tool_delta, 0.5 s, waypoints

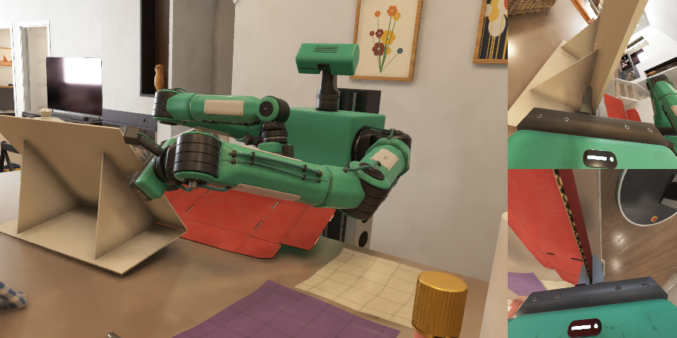R 79 269 1068, 12 96 -24, 50 15 86, 2. L -225 194 815, -67 33 67, 38 -63 68, 3. Base. Camera 1286, 1 20 98, 100 -6 0

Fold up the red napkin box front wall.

R500500500500500500498 L480505497505500512497 B500500500
